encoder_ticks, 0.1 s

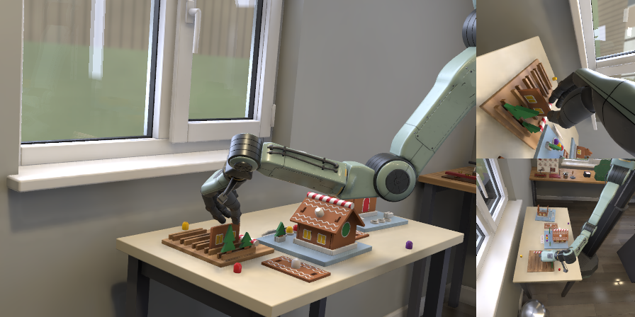R joints -15 26 77 -51 -96 30, 653 -31 99, -31 -48 -82, 81 -59 4, 17, tips 19 38 149, 31 74 150, 8 74 150, -13 48 80. Torso joints 688. Base. Camera 524 1464 501, 8 -98 -17, -99 -9 8
1882,2343,2924,1466,961,2394,17,19,38,149,31,74,150,8,74,150,-13,48,80,688,0,0,2048

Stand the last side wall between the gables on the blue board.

1886,2335,2914,1467,976,2406,17,19,37,149,31,74,150,8,73,150,-13,48,80,688,0,0,2048
